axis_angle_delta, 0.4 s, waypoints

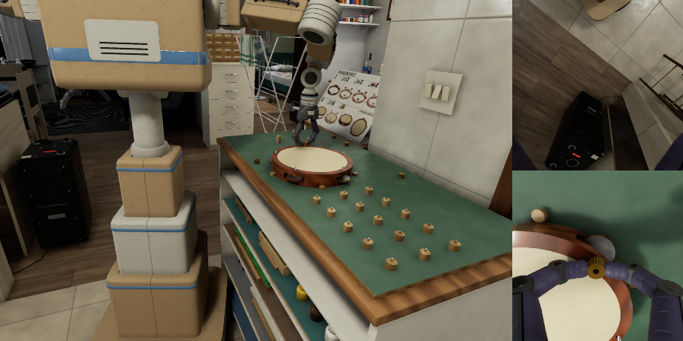R 24 -541 937, 0 0 -100, 62 -78 0, 12, tips 0 -16 130, 0 13 130. L 265 320 1005, 0 0 -100, -87 49 0, 126, tips 0 101 126, 0 -101 129. Base. Camera -1025 -331 1290, 92 -3 -40, -2 -100 3

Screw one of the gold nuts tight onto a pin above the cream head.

right position: 0.0 0.2 -0.2; rotation: 0.00 0.00 -1.00 35.2; gripper: 0.0; thumb: 0.0 1.8 -1.1; index: 0.0 -2.8 -2.1
left position: 0.1 0.0 0.0; rotation: -1.00 -0.01 -0.05 0.1; thumb: 0.0 0.0 0.0; index: 0.0 0.0 -0.1
base: 0.0 0.0 0.1
